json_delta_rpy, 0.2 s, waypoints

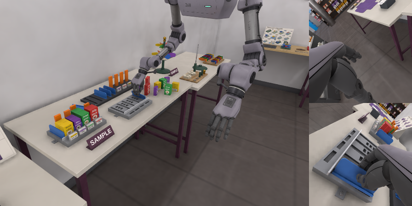R 245 -283 56, 0 0 -100, 99 16 0, 0, tips 15 50 120, 22 64 125, 5 63 125, -12 42 57, -27 39 52. L 488 386 220, 0 0 -100, -100 0 0, 96, tips 15 12 123, 26 -105 124, 5 -106 125, -16 -106 122, -40 -102 103. Base. Camera 1128 608 660, -67 -57 -47, -66 75 4

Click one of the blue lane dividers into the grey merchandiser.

{"right": {"position": {"x": -2.1, "y": -0.6, "z": 9.0}, "thumb": {"thumb_x": 3.1, "thumb_y": 14.4, "thumb_z": -8.0}, "index": {"index_x": -0.9, "index_y": -12.9, "index_z": -4.1}, "middle": {"middle_x": 0.0, "middle_y": -11.8, "middle_z": -5.0}, "ring": {"ring_x": 0.1, "ring_y": 0.6, "ring_z": -1.1}, "little": {"little_x": 0.1, "little_y": 0.6, "little_z": -1.1}}, "left": {"position": {"x": -0.7, "y": -0.3, "z": -0.3}}, "base": {"forward": 0.1, "left": -0.1, "turn_left": 0.0}}
